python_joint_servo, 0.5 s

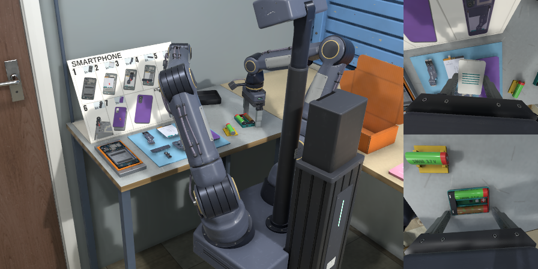R joints -19 -3 -17 114 -22 70 -56, 336 -276 14, 0 0 -100, 91 -42 0, 100. L joints -32 35 8 72 -20 87 18, 456 -11 82, 0 0 -100, -41 -91 0, 57. Torso joints 278. Base. Camera -664 972 808, 63 -61 -48, -69 -72 1
right.servo_j([-0.324, -0.048, -0.304, 1.998, -0.389, 1.221, -0.976])
right.gripper.move(0.100)
left.servo_j([-0.554, 0.614, 0.145, 1.251, -0.355, 1.515, 0.317])
left.gripper.move(0.057)
torso.move(0.278)
base.move(0.000, 0.000, 0.000)

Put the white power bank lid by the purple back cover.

right.servo_j([-0.352, -0.089, -0.256, 1.887, -0.378, 1.388, -0.920])
right.gripper.move(0.060)
left.gripper.move(0.047)
